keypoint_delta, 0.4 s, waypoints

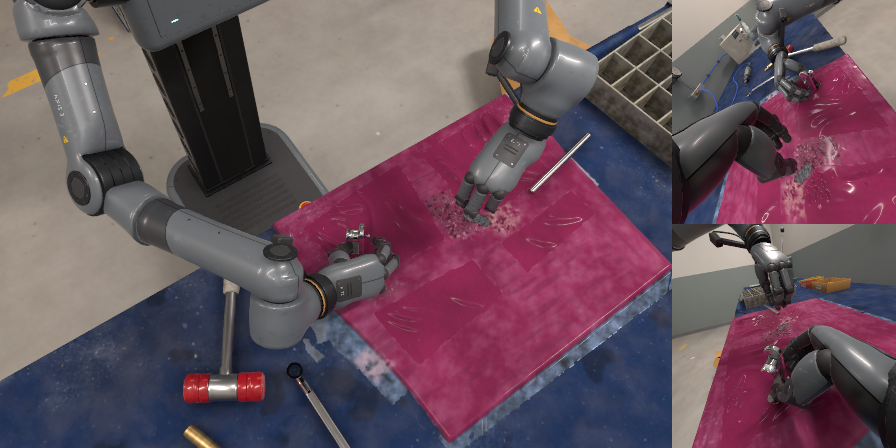R 39 840 380, 8 68 72, 100 -8 -3, 29, tips 17 24 123, 25 69 124, 6 72 124, -13 41 64. L 216 778 444, -1 100 1, 60 0 80, 25, tips 17 -26 124, 25 -68 125, 6 -68 124, -13 -40 67. Camera 862, 0 89 45, 100 0 0

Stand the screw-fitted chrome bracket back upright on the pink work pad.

R499490492505500499496501499t500500500i500500501m500497501r500500503 L500500500502500503497500496t500500500i500500500m500500500r500500500
